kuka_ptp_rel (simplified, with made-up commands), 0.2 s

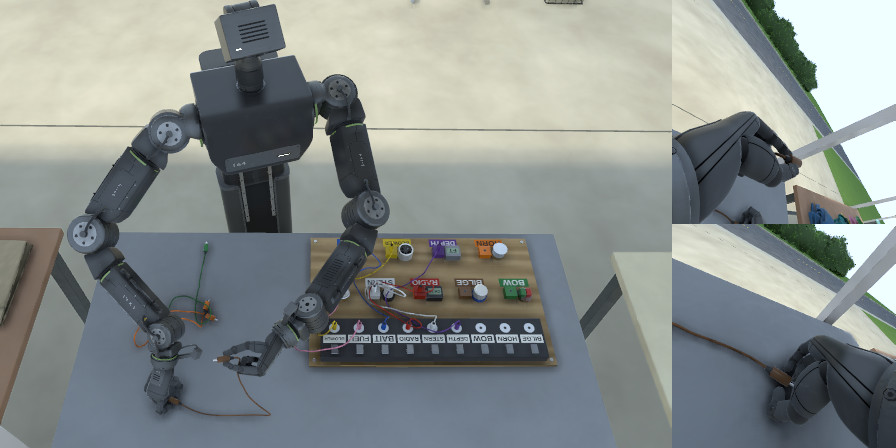R joints 35 53 -64 86 19 -54 98, 543 -359 -3, 13 14 -98, 73 -68 0, 13, tips 14 21 90, 14 57 91, 5 36 63, -8 34 56, -18 33 50. L joints 64 3 -71 55 135 -20 26, 621 -198 301, -23 -97 5, -94 24 24, 4, tips 12 -26 104, 14 -46 105, 6 -38 53, -9 -36 47, -18 -35 43. Torso joints 812. Base. Camera 1162 -169 1436, -57 21 -79, 31 95 3

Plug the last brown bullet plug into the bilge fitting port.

R: GRIP(6.3)
R: SET_thumb({thumb_x 0.1, thumb_y 4.9, thumb_z -0.7})
R: SET_index({index_x 0.2, index_y -5.2, index_z 0.2})
L: GRIP(0.0)
